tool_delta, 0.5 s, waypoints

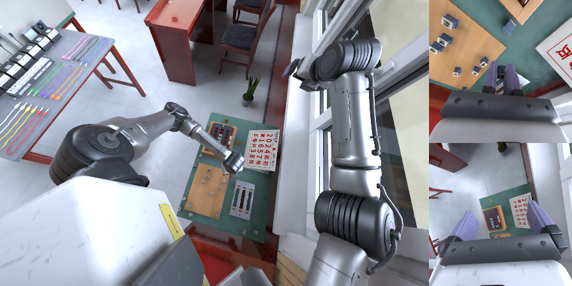R 286 357 372, 5 82 57, 91 19 -36, 94. L 84 772 151, 0 100 0, 98 0 22, 16. Base. Head 57 68. Camera 874, 0 93 37, 100 0 0

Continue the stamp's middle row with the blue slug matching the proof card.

R500500500 L693511454500499545491 B500500500
